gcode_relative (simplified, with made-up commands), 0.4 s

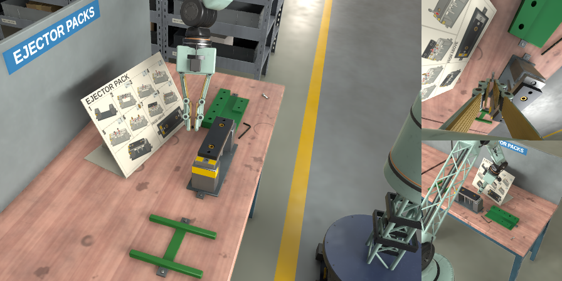R 261 -831 114, 40 10 -91, -26 97 0, 11. Camera 1183 -546 821, -76 -18 -63, -28 96 6

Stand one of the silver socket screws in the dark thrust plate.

G91 G1 X-11.5 Y23.4 Z33.8 A4.0 B-15.0 C-4.6 S0.0
